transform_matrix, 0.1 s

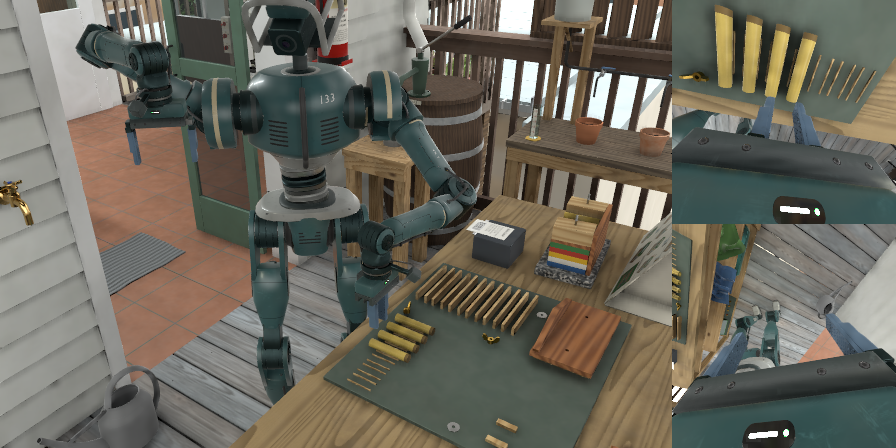R 351 -300 444, 0 0 -100, 0 -100 0, 110. L 486 142 81, 3 3 -100, 77 -64 0, 27. Base. Camera 1578 -11 920, -88 5 -47, 7 100 -3
right matrix: 1.000 0.000 0.000 0.351 0.000 -1.000 0.000 -0.300 0.000 0.000 -1.000 0.444; gripper: 0.110
left matrix: 0.641 0.767 0.030 0.486 0.767 -0.641 0.028 0.142 0.041 0.005 -0.999 0.081; gripper: 0.027
base: 0.000 0.000 0.000

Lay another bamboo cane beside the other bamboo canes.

right matrix: 1.000 0.000 0.000 0.351 0.000 -1.000 0.001 -0.300 0.000 -0.001 -1.000 0.444
left matrix: 0.642 0.766 0.034 0.496 0.766 -0.642 0.018 0.129 0.036 0.015 -0.999 0.077
